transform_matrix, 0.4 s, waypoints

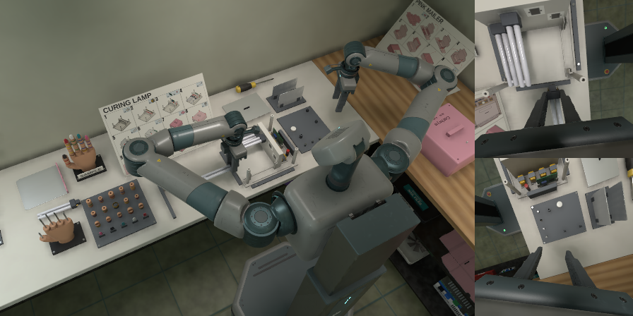R 459 -361 188, 0 0 -100, 90 -44 0, 60. L 444 126 74, 0 1 -100, -100 0 0, 31. Base. Camera -354 589 1464, 49 -30 -82, -47 -88 4
right matrix: 0.437 0.900 0.000 0.459 0.900 -0.437 -0.003 -0.361 -0.003 0.002 -1.000 0.188; gripper: 0.060
left matrix: -0.002 -1.000 -0.001 0.444 -1.000 0.002 0.009 0.126 -0.009 0.001 -1.000 0.074; gripper: 0.031
base: 0.000 0.000 0.000

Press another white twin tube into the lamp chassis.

right matrix: 0.437 0.900 0.000 0.459 0.900 -0.437 -0.002 -0.361 -0.002 0.001 -1.000 0.189
left matrix: -0.002 -1.000 0.001 0.425 -1.000 0.002 0.001 0.016 -0.001 -0.001 -1.000 0.084; gripper: 0.000
